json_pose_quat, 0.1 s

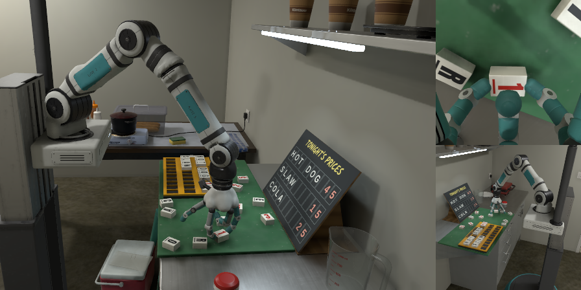R 539 -283 43, 0 0 -100, 91 -42 0, 95, tips 0 -119 127, 112 -36 129, 16 22 147, 13 -17 93, -26 -10 147. Base. Camera 365 -1251 653, 15 93 -32, 99 -14 5
{"arm": {"position": [0.539, -0.283, 0.043], "rotation": [0.000, 0.843, 0.538, -0.001], "gripper": 0.095, "thumb": [0.000, -0.119, 0.127], "index": [0.112, -0.036, 0.129], "middle": [0.016, 0.022, 0.147], "ring": [0.013, -0.017, 0.093], "little": [-0.026, -0.010, 0.147]}, "base": [0.000, 0.000, 0.000]}

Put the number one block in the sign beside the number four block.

{"arm": {"position": [0.538, -0.278, 0.069], "rotation": [0.000, 0.845, 0.534, -0.001], "gripper": 0.080, "thumb": [0.000, -0.118, 0.127], "index": [0.112, -0.036, 0.130], "middle": [0.007, 0.013, 0.141], "ring": [0.013, -0.016, 0.093], "little": [-0.016, -0.003, 0.141]}}
